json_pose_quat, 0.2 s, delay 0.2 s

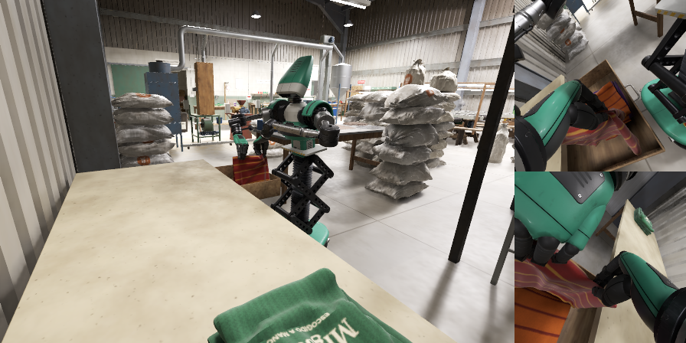R 489 79 918, 8 4 -100, 1 100 5, 0, tips 15 31 124, 21 46 124, 4 46 125, -12 47 121, -28 88 110. L 346 71 917, -6 -1 -100, 1 100 -1, 0, tips 15 -36 125, 21 -49 125, 5 -48 126, -12 -47 122, -27 -49 110. Base. Camera 1122 1356 1268, -47 -83 -29, -87 49 1
{"right": {"position": [0.489, 0.079, 0.918], "rotation": [0.039, 0.007, 0.999, 0.022], "gripper": 0.000, "thumb": [0.015, 0.031, 0.124], "index": [0.021, 0.046, 0.124], "middle": [0.004, 0.046, 0.125], "ring": [-0.012, 0.047, 0.121], "little": [-0.028, 0.088, 0.110]}, "left": {"position": [0.346, 0.071, 0.917], "rotation": [0.028, -0.004, -1.000, 0.003], "gripper": 0.000, "thumb": [0.015, -0.036, 0.125], "index": [0.021, -0.049, 0.125], "middle": [0.005, -0.048, 0.126], "ring": [-0.012, -0.047, 0.122], "little": [-0.027, -0.049, 0.110]}, "base": [0.000, 0.000, 0.000]}

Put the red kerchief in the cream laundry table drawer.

{"right": {"position": [0.489, 0.056, 0.908], "rotation": [0.039, 0.008, 0.998, 0.046], "thumb": [0.020, 0.068, 0.106], "index": [0.019, 0.027, 0.113], "middle": [0.005, 0.036, 0.118], "ring": [-0.013, 0.047, 0.121], "little": [-0.028, 0.089, 0.110]}, "left": {"position": [0.346, 0.048, 0.908], "rotation": [0.025, -0.003, -0.999, -0.021], "thumb": [0.020, -0.078, 0.103], "index": [0.018, -0.026, 0.114], "middle": [0.006, -0.036, 0.119], "little": [-0.028, -0.049, 0.109]}}
